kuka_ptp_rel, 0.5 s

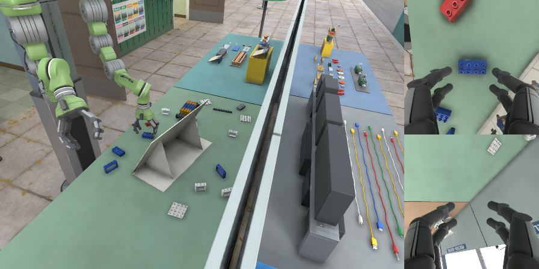R joints 32 -9 66 77 148 104 85, 563 -500 357, 63 -39 -67, 73 59 34, 60, tips 18 -38 146, 18 38 147, -18 38 147, -18 -38 147. L joints -30 7 34 58 42 -121 -99, 482 -36 52, 0 0 -100, 99 17 0, 74, tips 18 45 147, 18 -45 146, -18 -45 146, -18 44 146. Torso joints 802. Base. Camera 1110 -963 880, -25 75 -61, 94 35 5

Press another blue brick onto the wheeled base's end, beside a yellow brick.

R: PTP_REL {A1 0.02, A2 -0.10, A3 0.05, A4 0.10, A5 -0.01, A6 0.05, A7 -0.03}
R: GRIP(59.9)
L: PTP_REL {A1 -0.06, A2 2.44, A3 -4.71, A4 -2.60, A5 -3.75, A6 6.76, A7 -3.63}
L: GRIP(76.9)
L: SET_thumb({thumb_x 0.0, thumb_y 8.1, thumb_z -0.3})
L: SET_index({index_x 0.0, index_y -11.7, index_z -0.2})
L: SET_middle({middle_x 0.0, middle_y -10.8, middle_z 0.1})
L: SET_ring({ring_x 0.0, ring_y 10.5, ring_z 0.1})
